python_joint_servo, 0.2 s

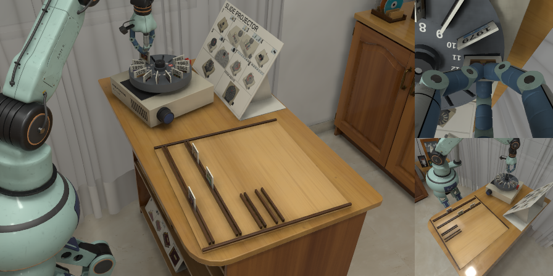R joints -43 35 72 0 62 -43, 418 435 180, -3 13 -99, 8 99 12, 0, tips 0 -7 146, 6 3 146, -9 6 146. Torso joints 239. Base. Camera 9 -994 918, 33 72 -61, 91 -42 0
arm.servo_j([-0.757, 0.610, 1.258, -0.003, 1.085, -0.748])
arm.gripper.move(0.000)
arm.move_thumb(0.000, -0.007, 0.146)
arm.move_index(0.006, 0.003, 0.146)
arm.move_middle(-0.009, 0.006, 0.146)
torso.move(0.239)
base.move(0.000, 0.000, 0.000)

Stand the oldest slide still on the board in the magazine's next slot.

arm.servo_j([-0.769, 0.628, 1.252, -0.047, 1.088, -0.717])
arm.move_thumb(0.000, 0.003, 0.141)
arm.move_index(-0.006, -0.004, 0.137)
arm.move_middle(0.004, -0.002, 0.138)
